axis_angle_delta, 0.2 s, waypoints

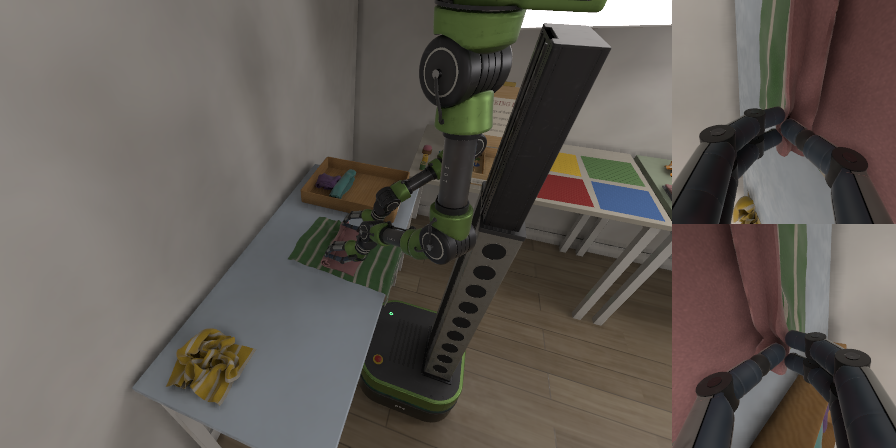R 401 -102 847, 87 0 -50, 50 0 87, 0, tips 0 -8 145, 12 10 148, -12 7 148. L 404 91 846, 86 0 -50, -50 0 -86, 0, tips 0 6 146, 12 -8 148, -12 -8 148. Base. Camera 74 888 1760, 27 -70 -66, -93 -36 0

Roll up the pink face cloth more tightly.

right position: -2.0 0.0 -0.3; rotation: -0.26 0.97 -0.03 1.2; thumb: 0.0 1.8 -0.9; index: 0.0 -1.6 -0.7; middle: 0.0 -1.6 -0.8
left position: -1.9 0.0 -0.3; thumb: 0.0 -2.0 -1.0; index: 0.0 1.5 -0.7; middle: 0.0 1.7 -0.7
base: 0.0 0.0 0.0
